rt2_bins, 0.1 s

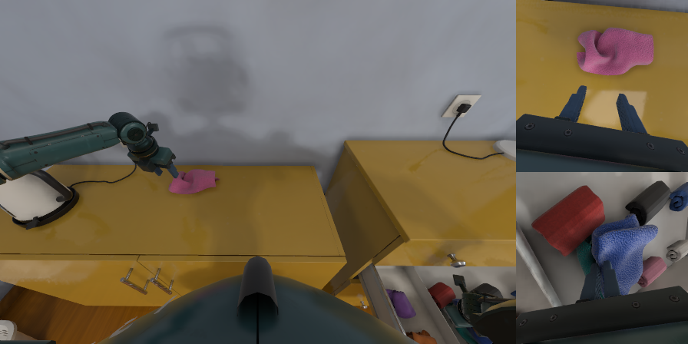R 193 -687 57, 0 -53 -85, 0 -85 53, 8. L 544 313 390, 26 0 -97, -16 -99 -4, 50. Base. Head 0 43. Camera 112 0 798, 73 0 -68, 0 -100 0

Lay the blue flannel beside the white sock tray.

0 128 128 128 128 128 128 244 128 128 128 128 128 128 139 128 128 128 128 128
